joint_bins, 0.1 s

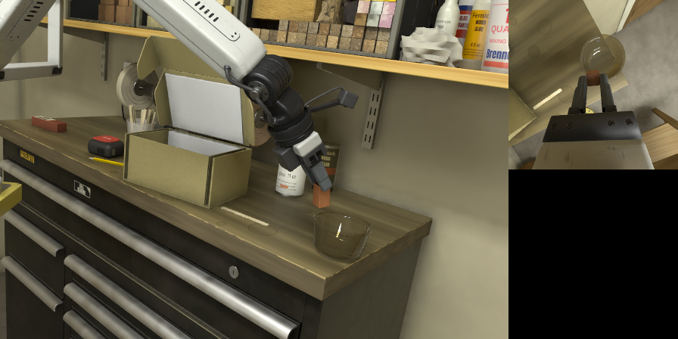R joints 11 29 94 40 30 -61, 693 -47 124, 57 22 -79, 36 -93 0, 19. Camera 511 -751 321, 10 96 -26, 99 -7 12

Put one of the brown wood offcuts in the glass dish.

128 134 120 125 130 131 50
